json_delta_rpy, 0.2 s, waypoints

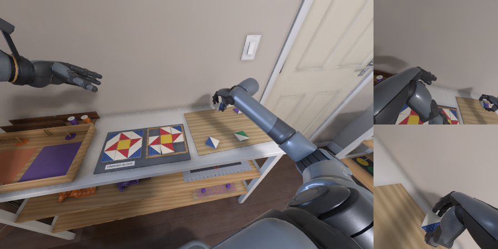R 641 -454 90, 21 -8 -97, 98 9 20, 48, tips 17 13 123, 26 78 125, 6 77 125, -13 42 59. L 607 78 338, -7 -81 -58, -99 -3 17, 96, tips 17 13 122, 29 -106 123, 6 -107 125, -18 -107 121. Camera 126 -33 530, 68 -29 -68, -39 -92 0

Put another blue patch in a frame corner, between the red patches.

{"right": {"position": {"x": -11.9, "y": 44.2, "z": 0.6}, "rotation": {"roll": -1.0, "pitch": -7.1, "yaw": -1.5}, "grip": 0.34, "thumb": {"thumb_x": 0.1, "thumb_y": 5.3, "thumb_z": -0.1}, "index": {"index_x": 0.1, "index_y": -1.5, "index_z": -0.1}, "middle": {"middle_x": 0.0, "middle_y": -3.5, "middle_z": -0.5}, "ring": {"ring_x": 0.2, "ring_y": -0.7, "ring_z": 0.6}}, "left": {"position": {"x": 0.3, "y": 0.0, "z": -0.2}, "rotation": {"roll": 0.0, "pitch": 0.0, "yaw": 0.1}}}
